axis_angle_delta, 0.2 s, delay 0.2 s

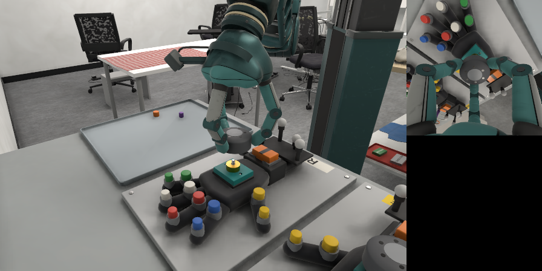R 212 454 123, 0 0 -100, -52 -86 0, 50, tips 0 -32 152, 30 17 152, -29 16 152. Base. Camera 211 845 332, 12 -88 -47, -99 -12 -3

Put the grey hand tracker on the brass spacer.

position: 0.0 0.1 -1.7; rotation: 0.66 0.36 -0.66 0.2; gripper: 3.5; thumb: 0.0 1.6 -0.5; index: -2.1 -1.2 -0.8; middle: 1.9 -1.2 -0.8
base: 0.0 0.0 0.0
